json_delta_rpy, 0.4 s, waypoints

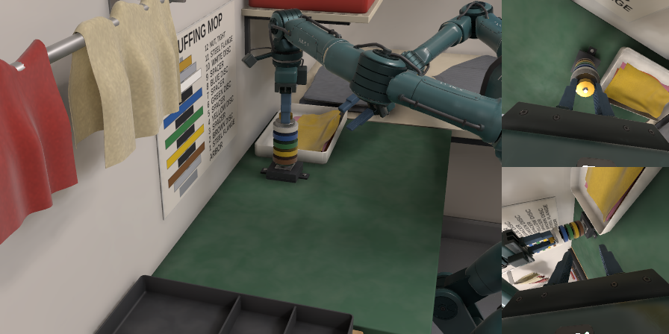R 448 -122 113, 59 66 -46, -31 -35 -89, 50. L 572 4 153, 0 0 -100, 21 -98 0, 30. Base. Camera 229 1330 700, 28 -85 -44, -95 -30 -1

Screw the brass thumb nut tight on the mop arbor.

{"right": {"position": {"x": -0.1, "y": 0.0, "z": 0.1}}, "left": {"position": {"x": 0.0, "y": 0.1, "z": 0.1}, "rotation": {"roll": 0.0, "pitch": 0.1, "yaw": -31.3}, "grip": 0.00}, "base": {"forward": -0.1, "left": -0.2, "turn_left": 0.0}}
